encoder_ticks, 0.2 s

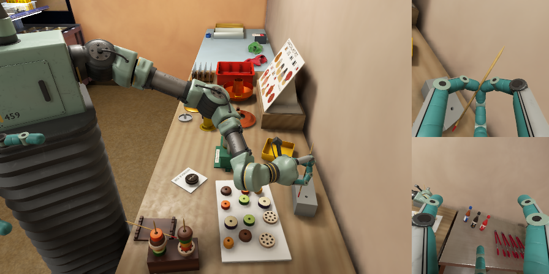R joints 47 20 -23 136 70 -83 140, 500 -5 506, 63 77 -7, 76 -63 -14, 142, tips 0 -82 147, 71 41 147, -71 41 147. L joints 47 58 -69 72 34 -114 -48, 482 718 205, 8 98 -18, 35 14 93, 1, tips 0 8 131, 9 -5 132, -6 -3 132. Torso joints 479. Base. Camera 886 129 764, -73 38 -57, 47 88 -2
2578,2274,1787,3593,2846,1101,3644,142,0,-82,147,71,41,147,-71,41,147,2581,2711,1258,2866,2437,749,1503,1,0,8,131,9,-5,132,-6,-3,132,479,0,0,2048

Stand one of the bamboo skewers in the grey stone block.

2578,2274,1787,3593,2846,1101,3644,142,0,-82,147,71,41,147,-71,41,147,2604,2683,1191,2773,2346,802,1433,0,0,4,130,-1,1,125,2,-1,126,479,0,0,2048
